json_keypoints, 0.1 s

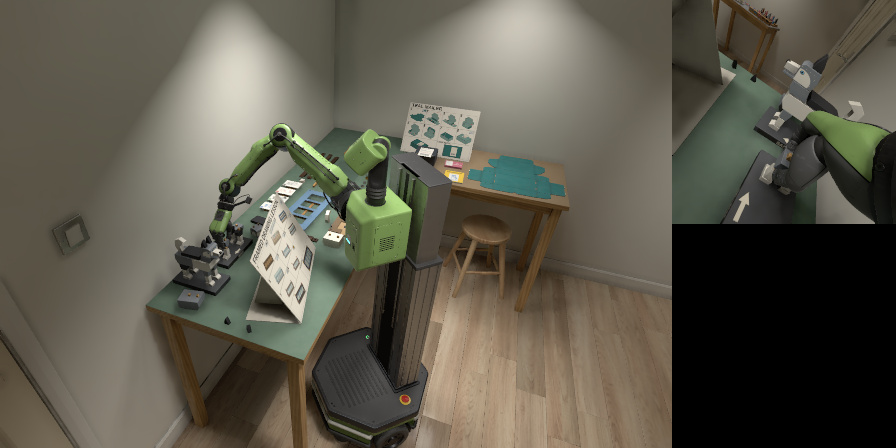R 512 -341 87, -1 2 -100, 69 72 1, 6, tips 16 31 124, 15 61 125, 7 45 63, -10 43 56. Base. Camera 620 999 1072, -33 -76 -57, -92 39 2
{"arm": {"points": [514.1, -343.1, 206.6, 503.3, -350.3, 86.6, 521.7, -331.2, 86.7], "thumb": [16.0, 31.3, 124.0], "index": [15.5, 60.7, 125.2], "middle": [6.6, 44.8, 62.8], "ring": [-10.1, 43.1, 55.8]}, "base": [0.0, 0.0, 0.000]}

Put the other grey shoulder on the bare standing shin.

{"arm": {"points": [514.1, -343.2, 206.7, 505.0, -348.6, 86.6, 520.1, -333.0, 86.7], "thumb": [16.0, 32.3, 124.0], "index": [15.5, 58.7, 125.2], "middle": [6.6, 44.9, 62.9], "ring": [-10.1, 43.2, 55.8]}, "base": [0.2, 0.0, 0.000]}
